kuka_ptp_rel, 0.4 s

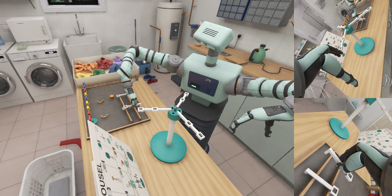R joints 83 91 -72 110 136 -58 -20, 482 -258 89, 0 0 -100, 42 91 1, 3, tips 14 29 104, 17 45 105, 4 44 105. L joints -55 134 91 74 164 -97 -9, 503 293 309, 1 1 -100, -47 88 0, 81, tips 13 10 103, 18 -89 104, 3 -90 105. Torso joints 200. Base. Camera 935 231 647, -61 -51 -60, -66 75 2

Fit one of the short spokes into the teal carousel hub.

R: PTP_REL {A1 13.18, A2 4.03, A3 3.08, A4 7.15, A5 -11.95, A6 -2.98, A7 35.70}
R: GRIP(0.0)
L: PTP_REL {A1 -0.02, A2 0.06, A3 -0.01, A4 -0.08, A5 0.01, A6 -0.01, A7 -0.02}
